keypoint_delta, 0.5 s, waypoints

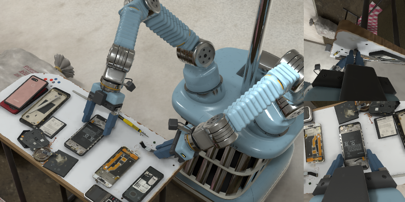R -151 1171 1010, -33 84 -43, -79 0 61, 74. L 42 1168 907, -68 69 22, -31 0 -95, 9. Camera 1192, 1 73 69, 100 -1 0

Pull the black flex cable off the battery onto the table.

R500503501492501506507500493 L500506500503499508497499491
